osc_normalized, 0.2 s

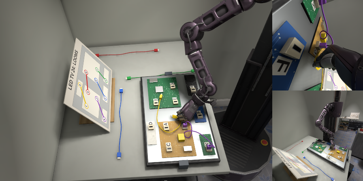R 421 -286 53, 11 -59 -80, 98 18 0, 0, tips 13 35 106, 14 45 106, 6 37 57, -8 34 51, -17 33 46. Base. Camera 1019 -71 1040, -50 -38 -78, -55 83 -6

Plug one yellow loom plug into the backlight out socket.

[0.000, 0.000, 0.000, 0.000, 0.000, 0.000, 1.00, 0.000, 0.000, 0.000, 0.000, 0.000, 0.000, 0.000, 0.000, -0.010, 0.000, 0.000, -0.007, -0.001, 0.000, -0.007, 0.000, 0.000, 0.000]
